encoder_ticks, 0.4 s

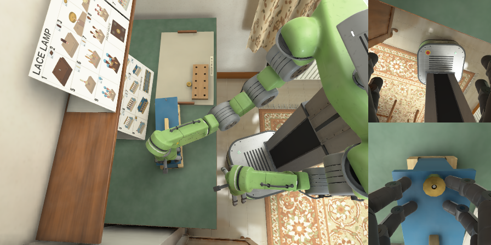R joints -14 27 27 66 104 166 129, 606 -76 155, 0 0 -100, 98 -20 0, 41, tips 19 -30 147, 18 27 147, -18 26 147, -18 -25 146. L joints -16 -55 94 81 104 165 -150, 374 120 177, 1 0 -100, 0 -100 0, 126, tips 18 74 147, 18 -74 147, -18 -74 147, -18 74 147. Torso joints 751. Base. Camera 514 168 1213, -2 -34 -94, -96 27 -8
1893,2354,2352,2800,3228,3935,3515,41,19,-30,147,18,27,147,-18,26,147,-18,-25,146,1866,1421,3119,2968,3234,3928,345,126,18,74,147,18,-74,147,-18,-74,147,-18,74,147,751,0,0,2048

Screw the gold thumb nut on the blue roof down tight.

1893,2371,2395,2706,3338,3813,2993,17,19,-21,145,18,18,144,-18,17,144,-18,-18,144,1866,1419,3119,2970,3234,3928,345,126,18,74,147,18,-74,147,-18,-74,147,-18,74,147,751,0,0,2048
